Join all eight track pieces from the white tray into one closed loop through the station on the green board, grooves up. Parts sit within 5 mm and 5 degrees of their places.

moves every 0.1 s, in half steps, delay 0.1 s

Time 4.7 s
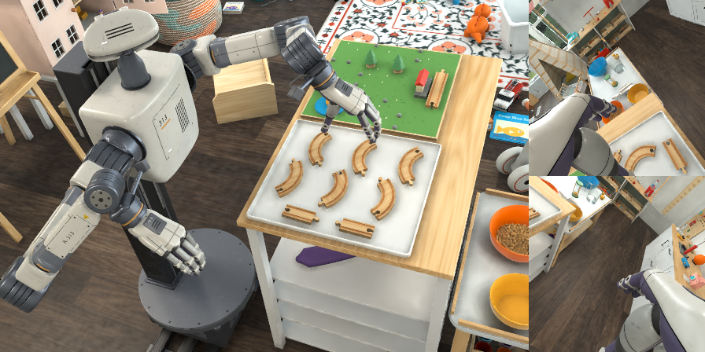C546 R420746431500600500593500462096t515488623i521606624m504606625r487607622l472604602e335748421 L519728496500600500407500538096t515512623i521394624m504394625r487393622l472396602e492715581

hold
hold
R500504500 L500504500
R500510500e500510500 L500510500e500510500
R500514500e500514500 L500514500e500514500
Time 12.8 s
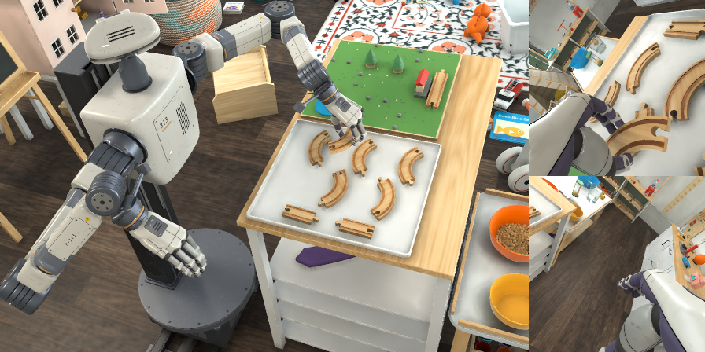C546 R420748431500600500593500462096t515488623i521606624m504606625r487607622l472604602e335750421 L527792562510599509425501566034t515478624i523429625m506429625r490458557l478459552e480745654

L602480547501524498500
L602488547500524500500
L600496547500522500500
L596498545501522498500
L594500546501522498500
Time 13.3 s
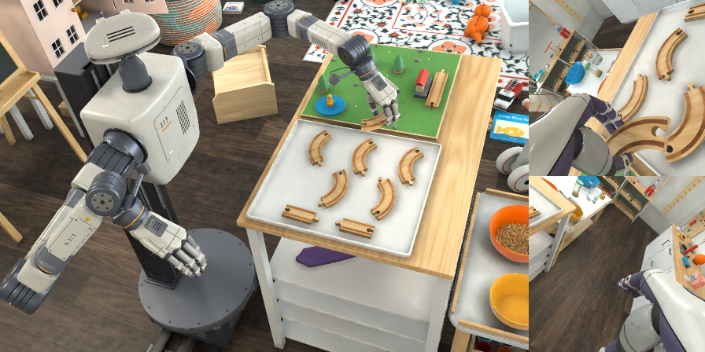C546 R420748431500600500593500462096t515488623i521606624m504606625r487607622l472604602e335750421 L553787574511599507440501580034t515478624i523429625m506429625r490457556l478458551e481744653

L591502543501522498500e530504454
L589510542501522498500e535506443
L587516542501520498500e540504430
L569542533500518500500
L548566525501514498500
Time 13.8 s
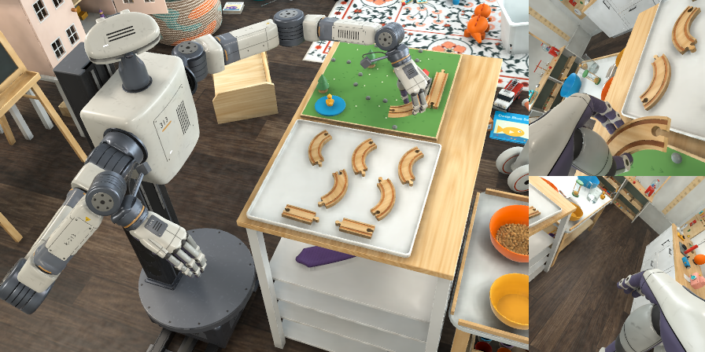C546 R420748431500600500593500462096t515488623i521606624m504606625r487607622l472604602e335750421 L576789585513599504456502590034t515478624i523429625m506429625r490457556l478458551e489746640

L527576514501508498500
L515564510
L505538504
hold
L500500500
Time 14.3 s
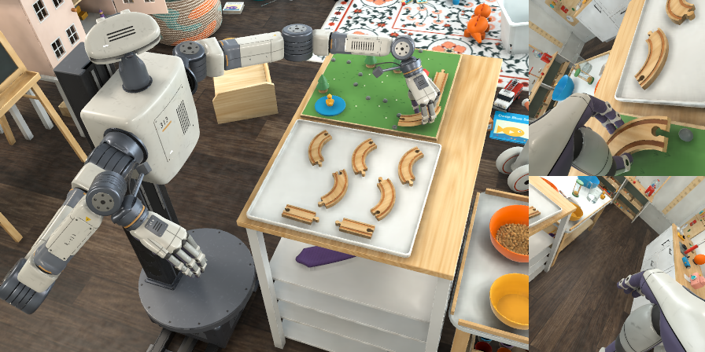C546 R420748431500600500593500462096t515488623i521606624m504606625r487607622l472604602e335750421 L584804588513599503462502593034t515478624i523429625m506429625r490457556l478458551e492752629

hold
hold
L498502523
L494504543502502501500
L494504538
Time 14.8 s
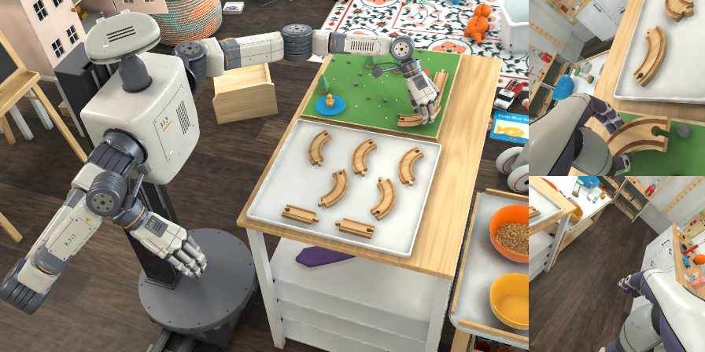C546 R420748431500600500593500462096t515488623i521606624m504606625r487607622l472604602e335750421 L583804591514599504462502593034t515478624i523429625m506429625r490457556l478458551e492753630

L497502514
hold
hold
hold
hold
hold
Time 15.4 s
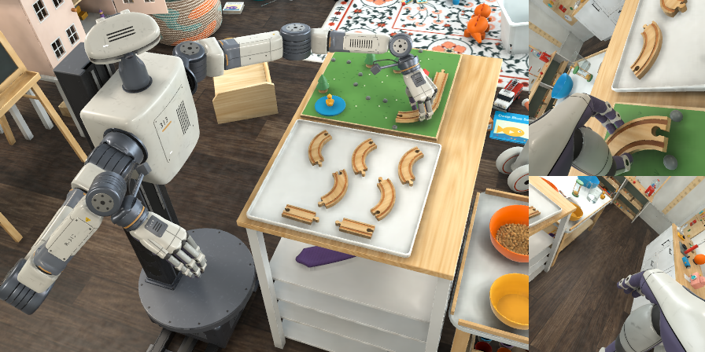C546 R420748431500600500593500462096t515488623i521606624m504606625r487607622l472604602e335750421 L583805594513599504463501593034t515478624i523429625m506429625r490457556l478458551e491753632

L500502500
L500504500498498499500
L500506500
L499506502
hold
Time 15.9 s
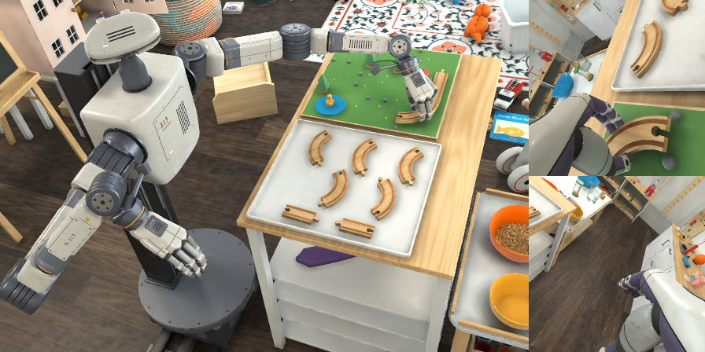C546 R420748431500600500593500462096t515488623i521606624m504606625r487607622l472604602e335750421 L583806594514599503462502593034t515478624i523429625m506429625r490457556l478458551e491753633

L500504500
L502504501t502483496m499508497
hold
L499506502
L500510500
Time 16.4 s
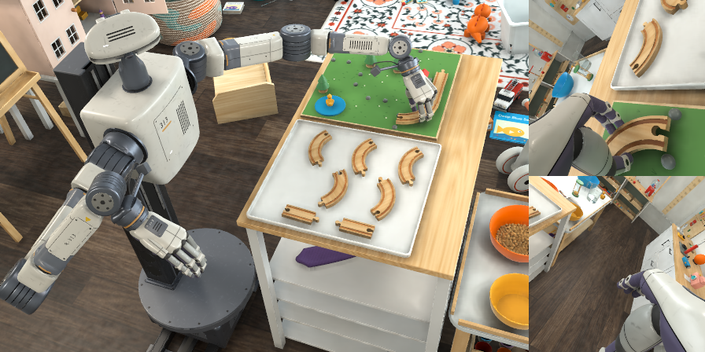C546 R420748431500600500593500462096t515488623i521606624m504606625r487607622l472604602e335750421 L583807594514599503462502593034t515478624i523429625m506430625r490457556l478458551e491754632

L500512500
L500512500
hold
hold
hold
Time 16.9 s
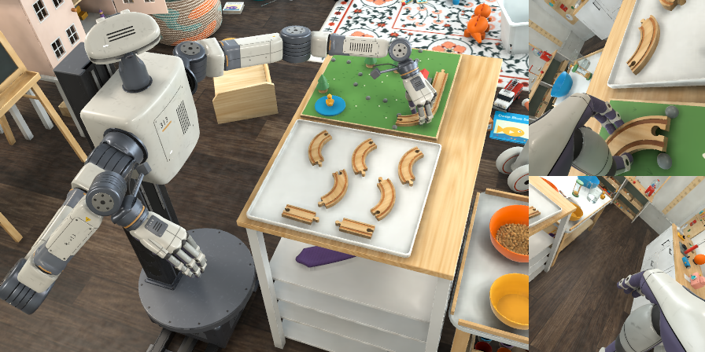C546 R420748431500600500593500462096t515488623i521606624m504606625r487607622l472604602e335750421 L583809595514599503462502593034t515478624i523429625m506429625r490457556l478458551e491755632

Lt501487497i500506498m500506498
L500498500t500496500i500502500m500502500
L500496500t500501500i500499500m500499500
L500488500t500503500i500497500m500497500
L497464497t500504500i500495500m500495500
L495438492t500508500i500491500m500491500r500502504l500501504
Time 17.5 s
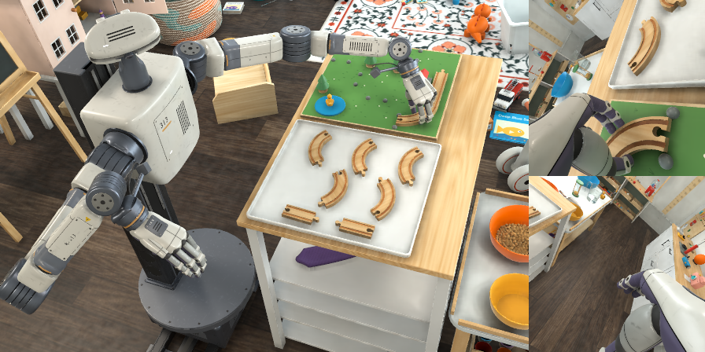C546 R420748431500600500593500462096t515488623i521606624m504606625r487607622l472604602e335750421 L583807594514599503462502593039t515481625i524427625m506427625r490457556l478458551e491755632

L487414478500492500500t500506500i500493500m500493500r500501503l500501503e493460529
L480406462498484499500r500502506l501502505e488454538
L469428447498480499500r500501504l500500503
L459460433496478500500r500500504l500499503
L455486423496476500500r500500502l500500502
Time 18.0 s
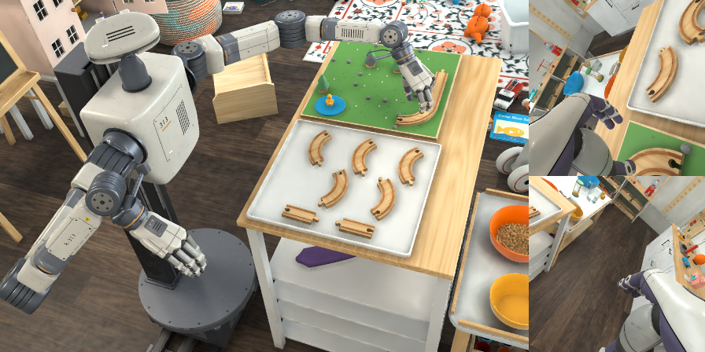C546 R420748431500600500593500462096t515488623i521606624m504606625r487607622l472604602e335750421 L578788586514599504453503588054t515488625i524419625m506419625r490459562l478460556e489746639

L454496418494474500500r500500502
L454498418494474500500r500500502
L454500418494476500500r500500502l501500501e504488495
L453504420496476500500r500501501
L453510420496476500500r500501501
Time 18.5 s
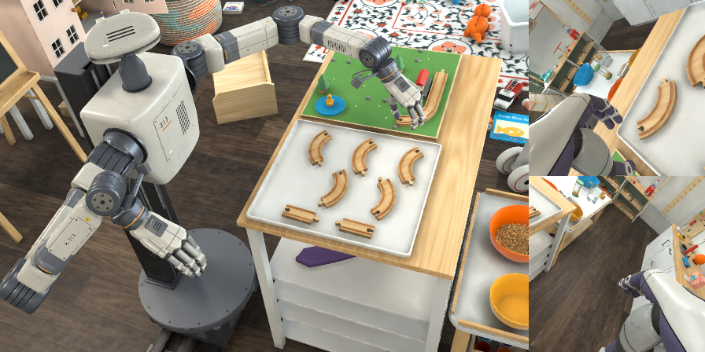C546 R420748431500600500593500462096t515488623i521606624m504606625r487607622l472604602e335750421 L566787566514599503435507576054t515488625i524419625m506419625r490459566l478460558e487744642

L453516420496474500500l500501501
L453520416494474498500
L449522410494472498500
L446526406494470498500
L445528404496468499500e525510430
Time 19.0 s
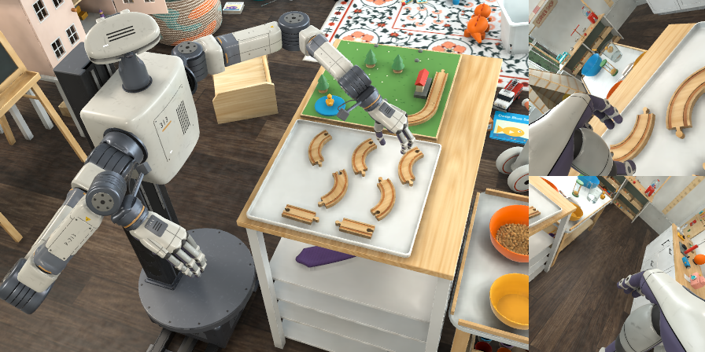C546 R420748431500600500593500462096t515488623i521606624m504606625r487607622l472604602e335750421 L554792544514599502420511559054t515488625i524419625m506419625r490460566l478461559e491745635

L444530401494468498500
L445528404494470498500
L449532414496474499500
L464534437499480497500
L475538458499486497500
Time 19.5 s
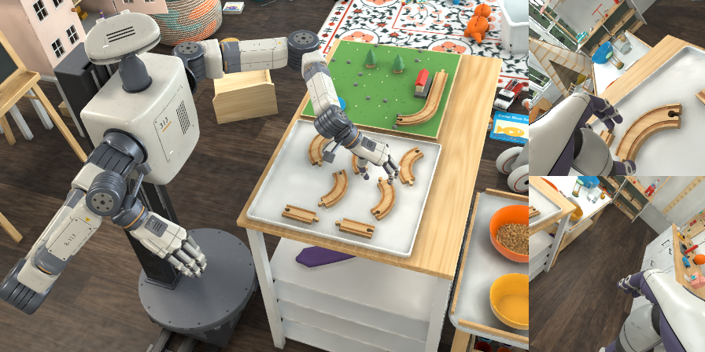C546 R420748431500600500593500462096t515488623i521606624m504606625r487607622l472604602e335750421 L540799521516599502408514536054t515488625i524419625m506419625r490460566l478461559e496750614

L488526480498492499500
hold
hold
hold
Lt500492500i497493500m498494500
Lt498489501i497497501m498492501
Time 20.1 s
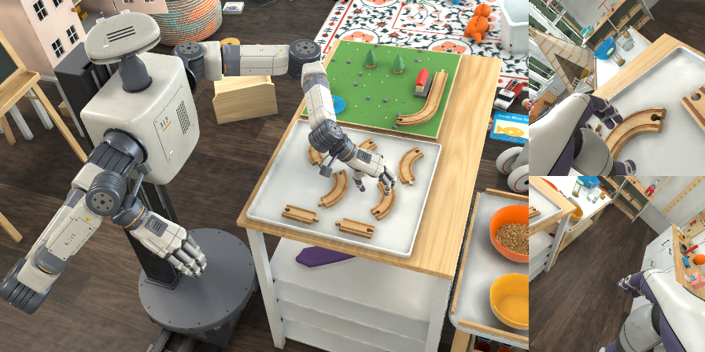C546 R420748431500600500593500462096t515488623i521606624m504606625r487607622l472604602e335750421 L538804517516599502406515532054t515488625i524419625m506419625r490460566l478461559e497754608

L500500500t498486500i498492500m499492501
Lt499486498i500492499m500492500
Lt501486498i500492499m500492500
Lt502487498i500492499m500492500
Lt502489498i500492498m500492499
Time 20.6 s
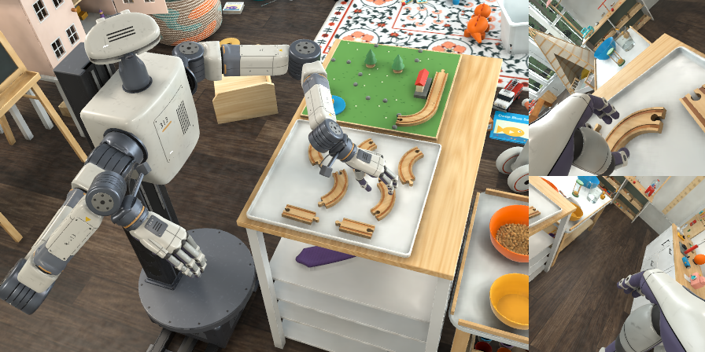C546 R420748431500600500593500462096t515488623i521606624m504606625r487607622l472604602e335750421 L538804517516599502406515532047t514468624i521407625m504406626r490460566l478461559e497754608

Lt502489497i500493498m500492499
Lt502489497i500495499m500492499
Lt502491498i500498500m500492499
Lm500493499
Li500499500m500494499
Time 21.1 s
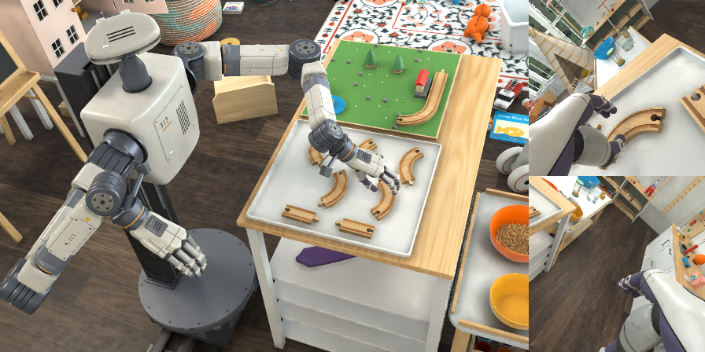C546 R420748431500600500593500462096t515488623i521606624m504606625r487607622l472604602e335750421 L538804517516599502406515532041t517451620i521397623m504393625r490460566l478461559e497754608

Li500498500
Lm500497500
Li500498500m500497500
Li500497500
Li500497499
Li501496499
Li501496499
Li500497499
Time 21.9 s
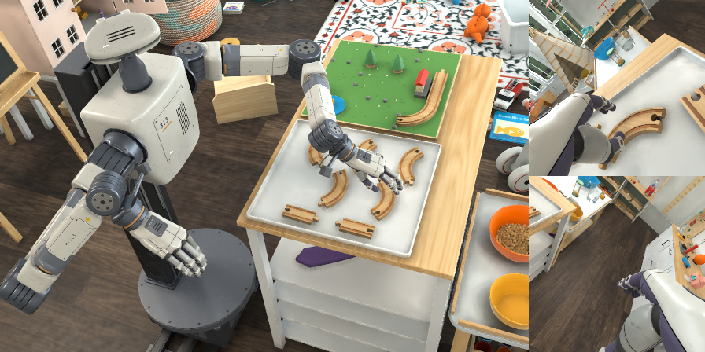C546 R420748431500600500593500462096t515488623i521606624m504606625r487607622l472604602e335750421 L538804517516599502406515532046t518449620i522390622m504385624r490460566l478461559e497754608

Li500495498
Li500497499
hold
Li500497499
hold
hold
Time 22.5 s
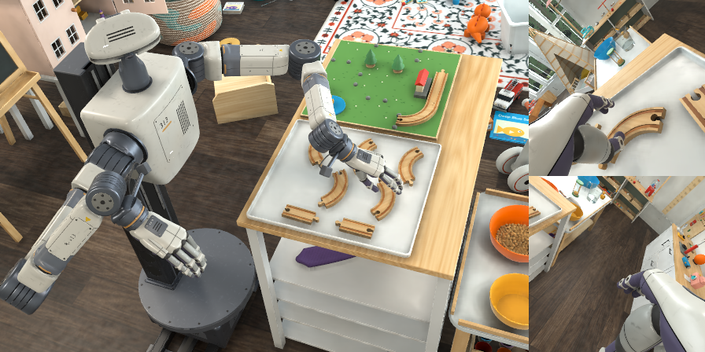C546 R420748431500600500593500462096t515488623i521606624m504606625r487607622l472604602e335750421 L538804517516599502406515532049t518449620i522385620m504385624r490460566l478461559e497754608

L500502500t500499499
L500508500
L500512500
L500514500e500498500
L500512500
L500512500
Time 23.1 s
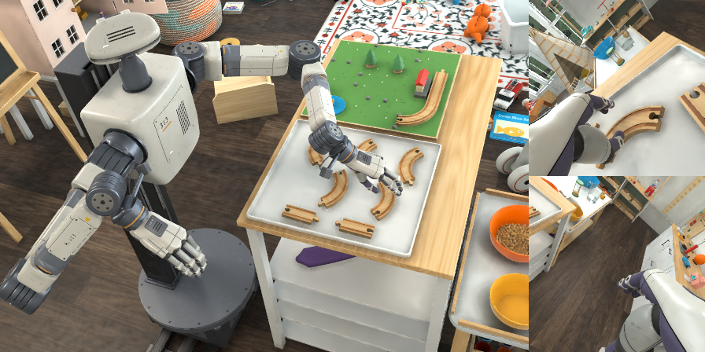C546 R420748431500600500593500462096t515488623i521606624m504606625r487607622l472604602e335750421 L538806517516599502406515532047t518448619i522386621m504385624r490460566l478461559e497754608

L498512499
L498512499
L500512500
L500514500
L500512500
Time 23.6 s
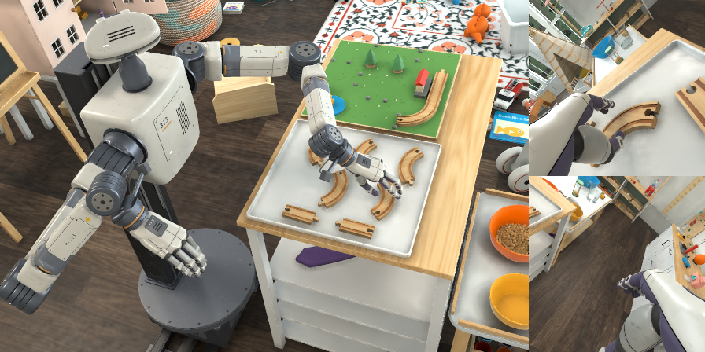C546 R420748431500600500593500462096t515488623i521606624m504606625r487607622l472604602e335750421 L538809517516599502406515532047t518448619i522386621m504385624r490460566l478461559e496755607

L500512500
L500512500
L500512500
L500510500
hold
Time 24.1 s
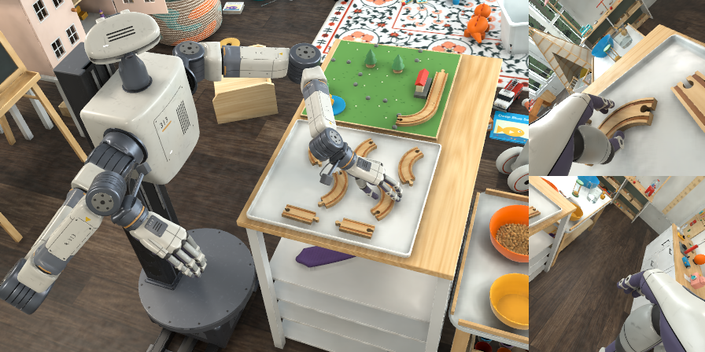C546 R420748431500600500593500462096t515488623i521606624m504606625r487607622l472604602e335750421 L538812517516599502406515532047t518448619i522386621m504385624r490460566l478461559e496757607

hold
hold
Li499507503m500508502
Li500507503
Li500507503m500508502
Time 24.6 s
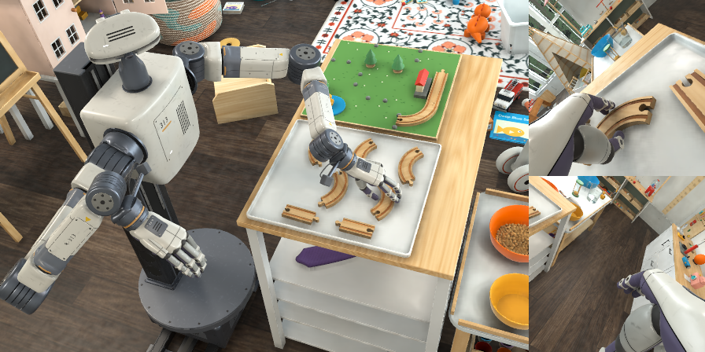C546 R420748431500600500593500462096t515488623i521606624m504606625r487607622l472604602e335750421 L538812517516599502406515532043t518448619i521390623m504389625r490460566l478461559e496757607

Li501504501m500508501
Lm500508501
Lt500499499i500504501m500508501
Li500508502m499508501
Li499508502m499508501
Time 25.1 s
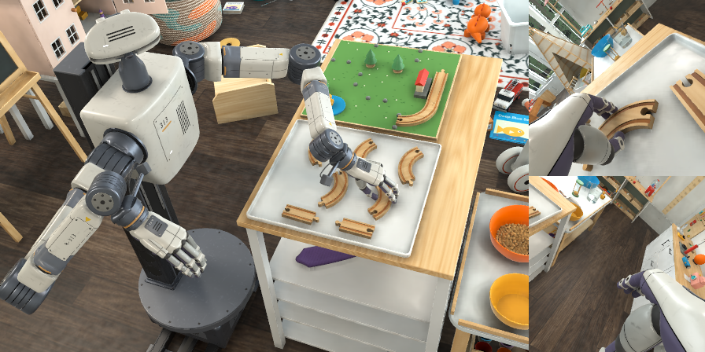C546 R420748431500600500593500462096t515488623i521606624m504606625r487607622l472604602e335750421 L538812517516599502406515532036t518449619i522397625m504399627r490460566l478461559e496757607

Lt500496498i499508502m500508501
Lt500493497i499508501m500508500
Lt501491496i500508502
hold
hold
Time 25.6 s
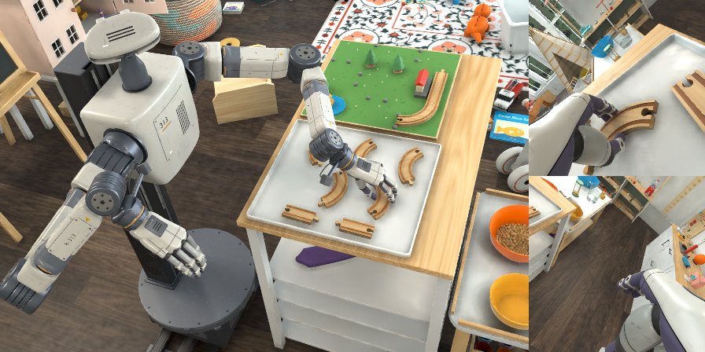C546 R420748431500600500593500462096t515488623i521606624m504606625r487607622l472604602e335750421 L538812517516599502406515532034t518451620i521401626m503403627r490460566l478461559e496757607

L507478520
L518452543500498500500
L534438573501496498500e497464563
L543444596501494498500e492466578
L548448608499490497500e485466589
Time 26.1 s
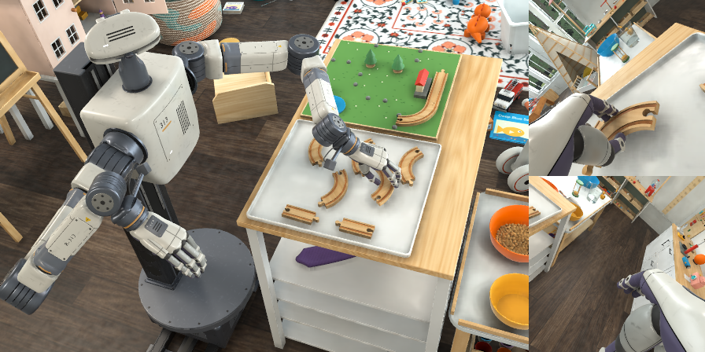C546 R420748431500600500593500462096t515488623i521606624m504606625r487607622l472604602e335750421 L542803528517598503406516530034t518451620i521401626m503403627r490460566l478461559e496753614

L550450611499486497500e480470585
L550450609500484496500
L549450613500484496500
L549456613500484496500
L549464613500482496500e469486563
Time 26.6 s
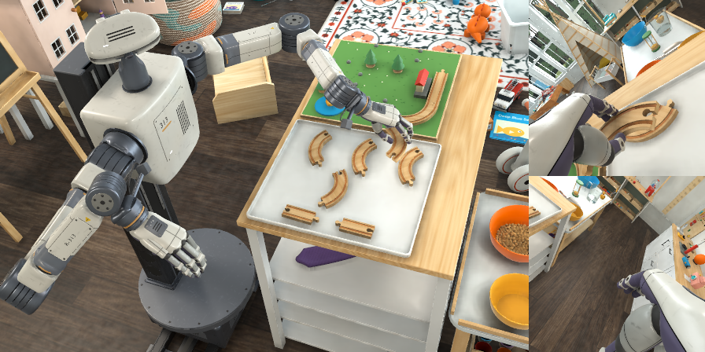C546 R420748431500600500593500462096t515488623i521606624m504606625r487607622l472604602e335750421 L555791556520598504403519518034t518451620i521401626m503403627r490460566l478461559e491747635

L552478616500482494500e469488559
L552492616500482494500e469494554
L552500616500484496500e471496547
L554498617500484496500
L552500621500482494500
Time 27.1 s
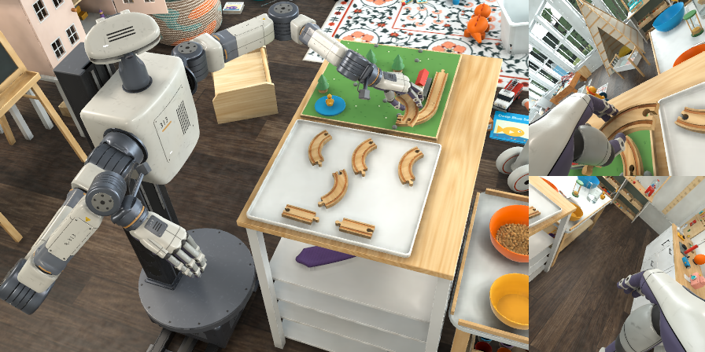C546 R420748431500600500593500462096t515488623i521606624m504606625r487607622l472604602e335750421 L568787585523597506403523504034t518451620i521401626m503403627r490460566l478461559e483744649

L552500621500482494500
L553500619500482494500
L552500616500484494500e484496520
L553500619502482494500
L553498619502482494500
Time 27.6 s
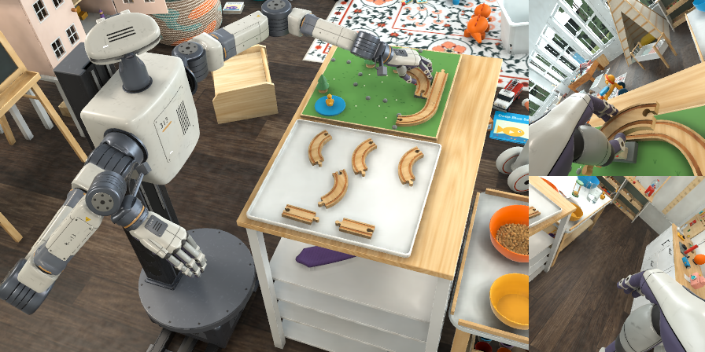C546 R420748431500600500593500462096t515488623i521606624m504606625r487607622l472604602e335750421 L582787615526596510404528489034t518451620i521401626m503403627r490460566l478461559e478745656

L553500619502482494500
L553500619500484494500
L553500619500484494500
L551502618502482494500e517500477
L551506614502482494500e527500463
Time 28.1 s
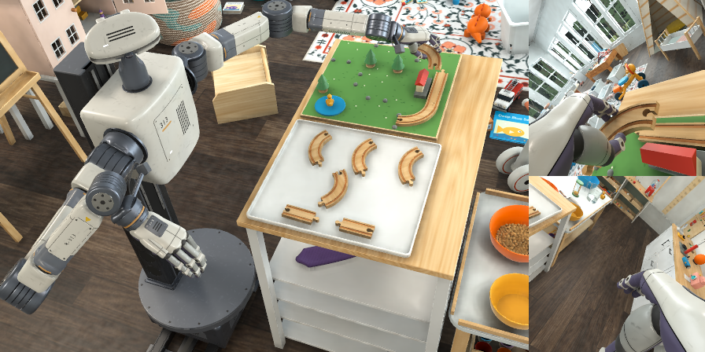C546 R420748431500600500593500462096t515488623i521606624m504606625r487607622l472604602e335750421 L595787646529595515408531475034t518451620i521401626m503403627r490460566l478461559e478745656

L549516607502484494500
L539546583502486494500
L524574550501490496500
L514580525
L507566509503498499500
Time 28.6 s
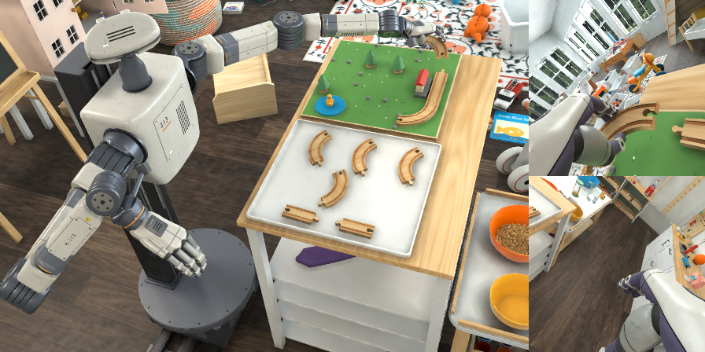C546 R420748431500600500593500462096t515488623i521606624m504606625r487607622l472604602e335750421 L605798667530594519413535465034t518451620i521401626m503403627r490460566l478461560e486750643

L504538501
hold
L500502500
hold
hold
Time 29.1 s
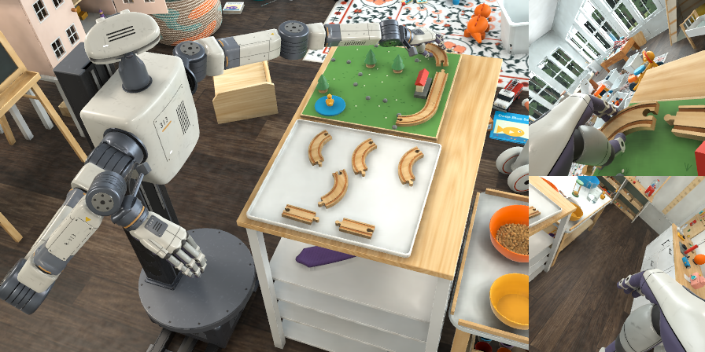C546 R420748431500600500593500462096t515488623i521606624m504606625r487607622l472604602e335750421 L605804668530593520413535465034t518451620i521401626m503403627r490460566l478461559e489754637

L501500498
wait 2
L502502484496506499500
L503506469495510496500
L503506475495508496500
hold
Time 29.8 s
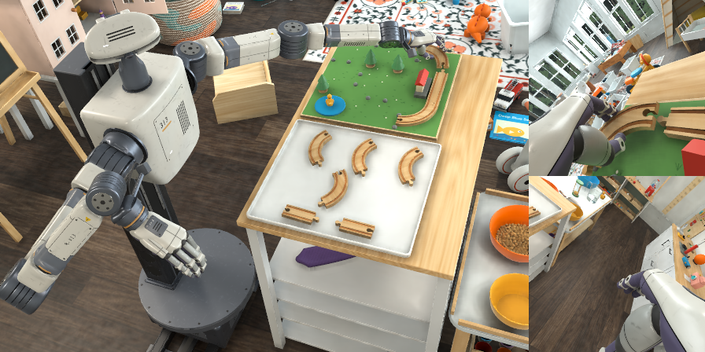C546 R420748431500600500593500462096t515488623i521606624m504606625r487607622l472604602e335750421 L606805664531593517412536467034t518451620i521401626m503403627r490460566l478461559e488755638

hold
L500498500500502500500
hold
hold
hold
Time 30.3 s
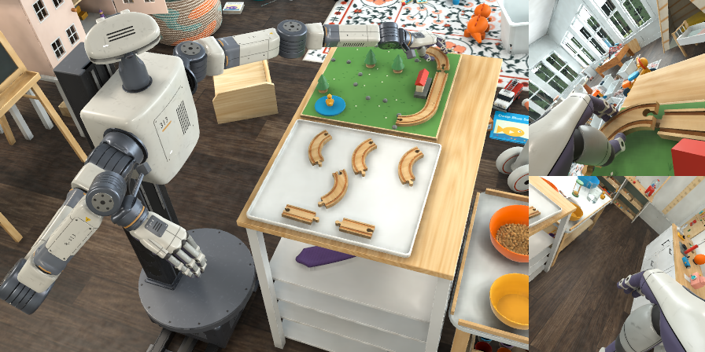C546 R420748431500600500593500462096t515488623i521606624m504606625r487607622l472604602e335750421 L606805663533593516412536469034t518451620i521401626m503403627r490460566l478461559e488755639

L500502500
L500508500
L498512499
L498512499
L500508500
L500506500
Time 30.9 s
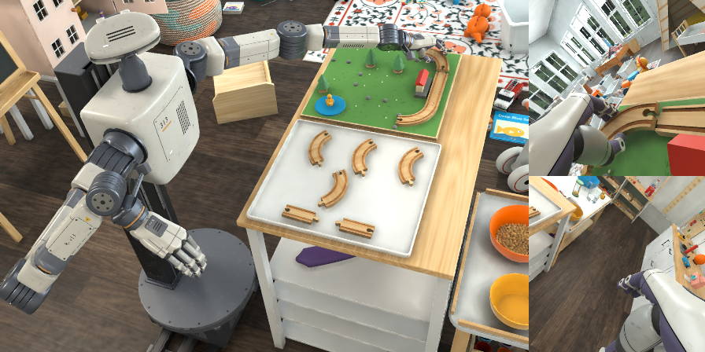C546 R420748431500600500593500462096t515488623i521606624m504606625r487607622l472604602e335750421 L606807663533593516412536469034t518451620i521401626m503403627r490460566l478461560e488756639

hold
L501504498
hold
L501506498
L499506502
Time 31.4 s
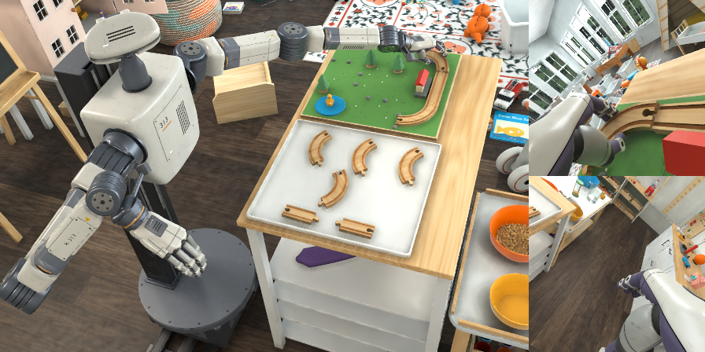C546 R420748431500600500593500462096t515488623i521606624m504606625r487607622l472604602e335750421 L606808663533593516412536469034t518451620i521401626m503403627r490460566l478461559e488757638

L499508502
hold
hold
L500502500t499501501i500502501m500501500
Lt498507503i501492498m500492499
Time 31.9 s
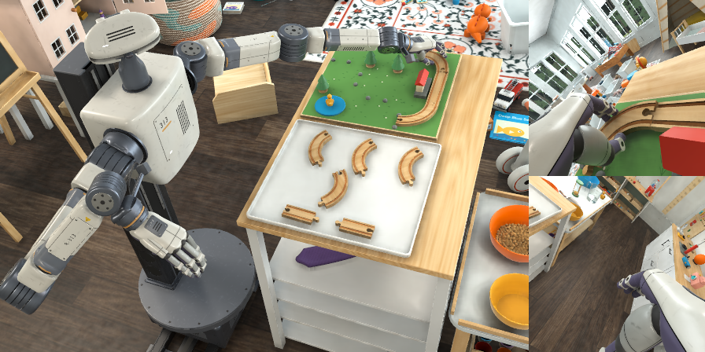C546 R420748431500600500593500462096t515488623i521606624m504606625r487607622l472604602e335750421 L606810663533593516412536469034t518451620i521401626m503403627r490460566l478461559e488757637

Lt497510504
Lt498506502i501492497m500492499
Li500493497m500492498
Lt499502500i500493497m500494499
Lt500501500i500496499m500496500
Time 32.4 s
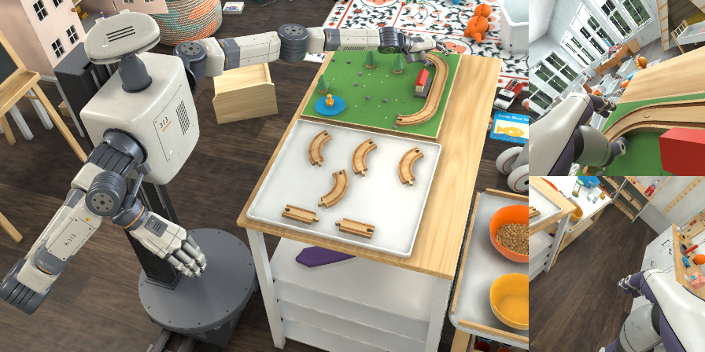C546 R420748431500600500593500462096t515488623i521606624m504606625r487607622l472604602e335750421 L606810663533593516412536469051t516456622i522390622m502391625r490460566l478461559e488757637

Lt500500499m500498500
Lt501499499i500498499m500497500
Lt501498499
hold
Lt500499500m501499499
Li500497499
hold
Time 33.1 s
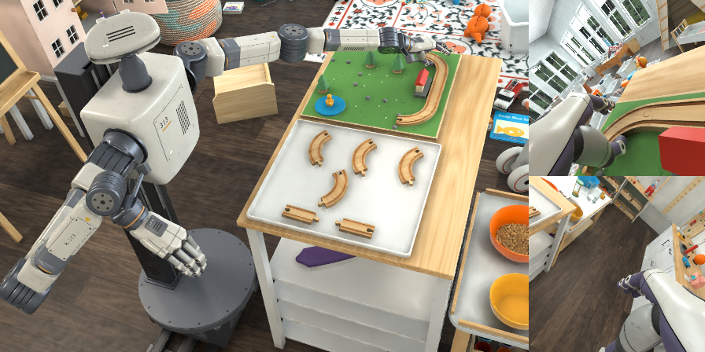C546 R420748431500600500593500462096t515488623i521606624m504606625r487607622l472604602e335750421 L606810663533593516412536469053t517454621i522387621m503386625r490460566l478461559e488757637

L500492500
L500480500
L500460500m501500500
L500440500
L500426500
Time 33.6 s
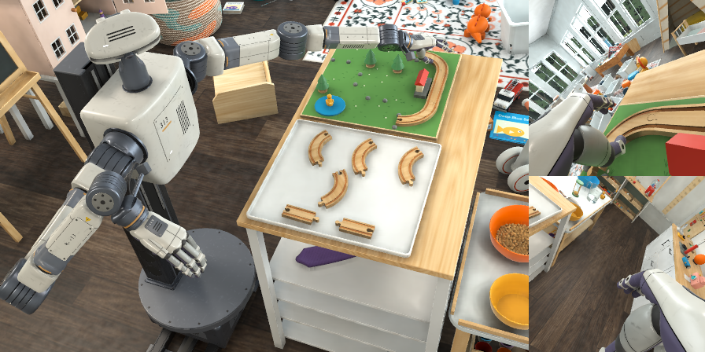C546 R420748431500600500593500462096t515488623i521606624m504606625r487607622l472604602e335750421 L606806663533593516412536469054t517454621i522385620m504385625r490460566l478461559e488755639

L500416500e493456525
L500432500
L500464500
L500492500
hold
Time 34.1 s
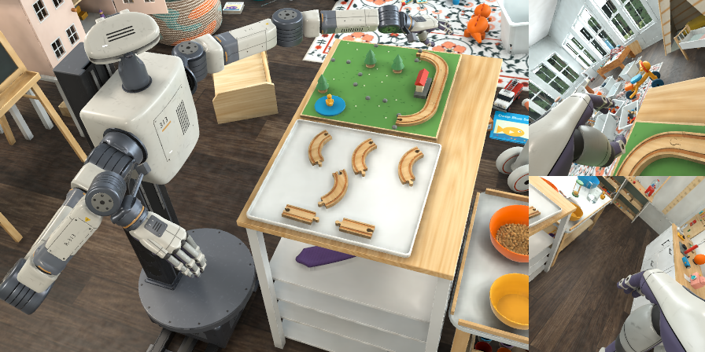C546 R420748431500600500593500462096t515488623i521606624m504606625r487607622l472604602e335750421 L606790663533593516412536469054t517454621i522384620m504385625r490460566l478461559e486747644

hold
L490490470499506504500t499517503i501518505m502514500
L477482436498512506500t498533503i501526505m502520500
L467482402497518507500i501522503m501516500
L462492387496520509500i500515501m500513501
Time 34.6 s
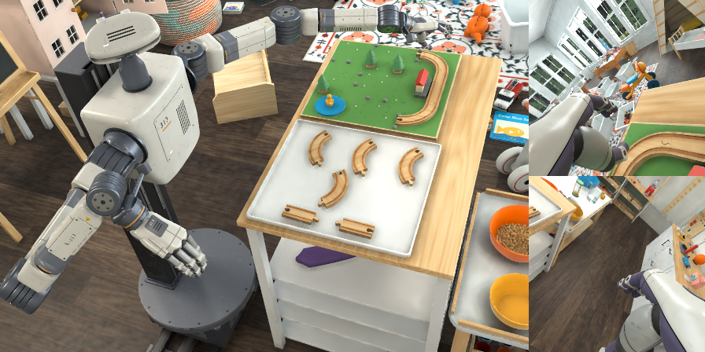C546 R420748431500600500593500462096t515488623i521606624m504606625r487607622l472604602e335750421 L604788657531594514410534472055t516470624i523402625m506399625r490460566l478461559e484746648

L459498377496522511500t500506500i500507500m500513500
L458500375496524511500i500506500m500512500e491488514
L459502377496524511500i500504500m500505500
L458500375498524512500i500501500m501500500
L458500375498524512500t500494500i500502500m500501500r500500499l501500499
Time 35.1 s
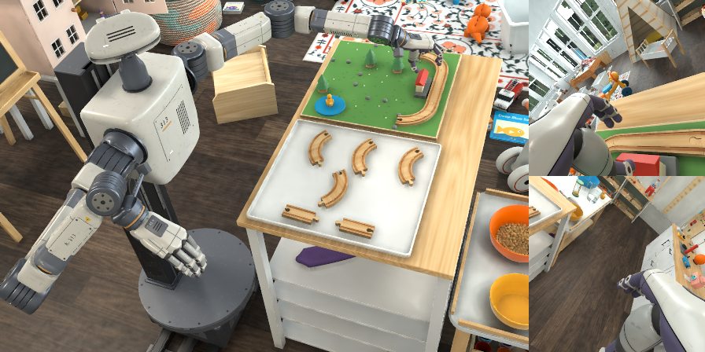C546 R420748431500600500593500462096t515488623i521606624m504606625r487607622l472604602e335750421 L593787627526597506404526489055t515487624i523418625m506417625r490460566l478461559e480744653

L460500375498524512500t500501500i501500500m500501500r500499500l501500500
L461502378498522512500t500496500i500503500m500503500r500500499
L460502375498524510500t500503500i500501500m500502500r500500501e520496471
L459500377500524511500e522494465
L458498375500524511500i500499500e527492457
